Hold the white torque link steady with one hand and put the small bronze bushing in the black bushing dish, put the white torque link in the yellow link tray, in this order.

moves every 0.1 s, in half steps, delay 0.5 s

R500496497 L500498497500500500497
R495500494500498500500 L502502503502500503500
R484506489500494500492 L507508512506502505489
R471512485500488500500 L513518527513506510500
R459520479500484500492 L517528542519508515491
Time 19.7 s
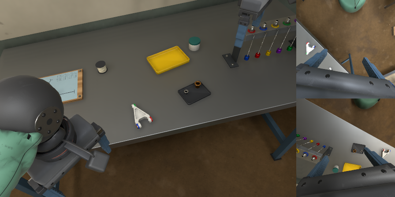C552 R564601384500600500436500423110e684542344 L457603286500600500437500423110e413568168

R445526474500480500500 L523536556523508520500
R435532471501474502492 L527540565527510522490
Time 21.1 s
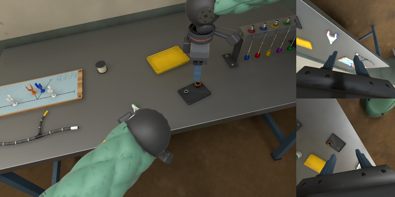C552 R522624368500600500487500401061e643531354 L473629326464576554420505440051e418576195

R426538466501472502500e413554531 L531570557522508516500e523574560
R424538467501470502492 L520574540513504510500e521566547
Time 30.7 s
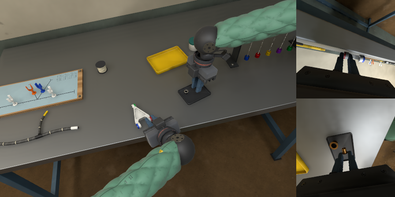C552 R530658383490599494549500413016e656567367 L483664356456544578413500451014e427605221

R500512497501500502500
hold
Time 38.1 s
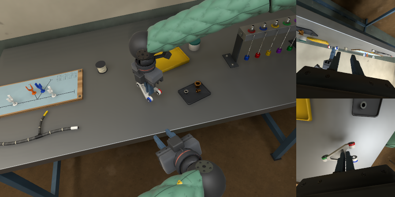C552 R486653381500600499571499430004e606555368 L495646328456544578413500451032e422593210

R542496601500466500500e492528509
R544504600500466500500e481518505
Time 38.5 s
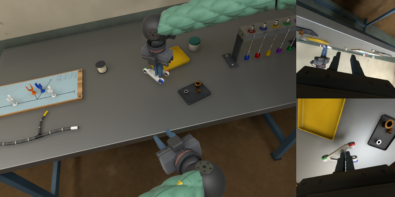C552 R497653406500600500588500453004e614561371 L495646328456544578413500451032e422593210

R525510556503480500500
R516504533501488502500
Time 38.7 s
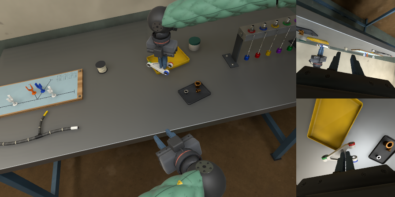C552 R501653418500600500594500465004e615563371 L495645328456544578413500451032e422593210

R508500514500494500500
hold
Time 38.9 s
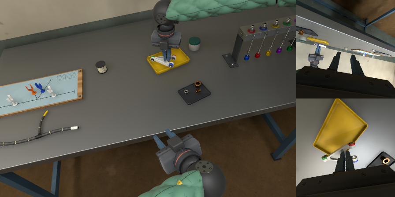C552 R506655428500600499597499477004e615563372 L495646328456544578413500451032e422593210

hold
hold
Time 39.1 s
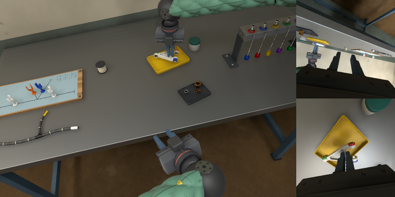C552 R510656437500600499599500486004e615565372 L495646328456544578413500451032e422593210

R502504499
R500512500501498502500
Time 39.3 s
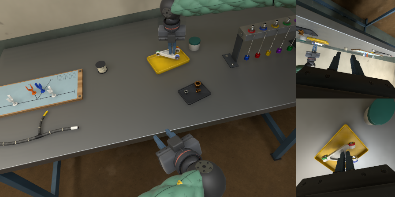C552 R511657439500600500599500489004e615566373 L495646328456544578413500451032e422593210

R500518500
R500518497
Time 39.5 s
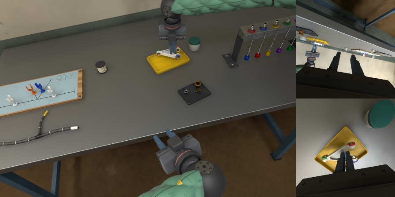C552 R511657440500600499600500490004e614567373 L495646328456544578413500451032e422593210

R502514496
R502508496e466506501
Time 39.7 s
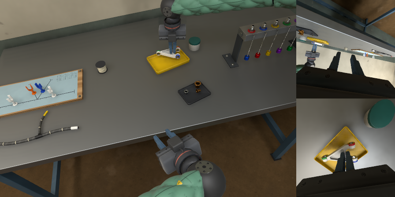C552 R511657440500600500600500490004e614567373 L495646328456544578413500451032e422593210

Re467504500
hold
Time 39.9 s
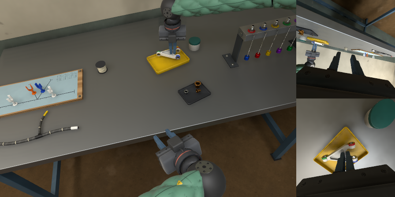C552 R511659440500600500600500491004e614568373 L495646328456544578413500451032e422593210

R500496497
R500496497
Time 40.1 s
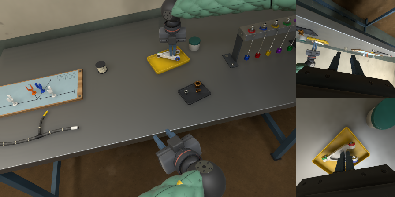C552 R511662440500600500600500491004e614569373 L495646328456544578413500451032e422593210

R500496497502500499511
hold
